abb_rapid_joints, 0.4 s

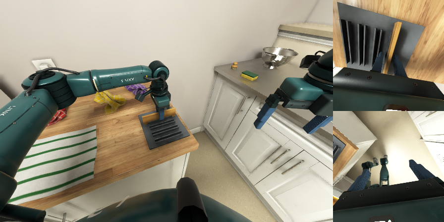R joints 110 63 -87 121 -72 103 -121, 361 -255 348, 0 -1 -100, 1 -100 1, 110. L joints 87 25 -90 83 -93 88 -2, 515 100 192, 0 1 -100, 86 50 1, 27. Torso joints 412. Base. Head 8 42. Camera 112 12 587, 73 10 -67, 14 -99 0
T_ROB_R: MoveAbsJ [110.2,63.2,-87.2,120.7,-71.5,103.1,-120.6], vmax, fine, tool0;
T_ROB_R: g_MoveTo 110.0;
T_ROB_L: MoveAbsJ [86.8,24.9,-90.3,82.9,-93.0,88.4,-1.7], vmax, fine, tool0;
T_ROB_L: g_MoveTo 27.4;
Set_torso [412.3];
Set_base [0.0,0.0,0.0];
Set_head [8.1,42.1];

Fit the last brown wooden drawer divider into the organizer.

T_ROB_L: MoveAbsJ [86.8,25.0,-90.3,83.0,-93.0,88.4,-1.8], vmax, fine, tool0;
T_ROB_L: g_MoveTo 0.4;
Set_head [8.2,42.0];
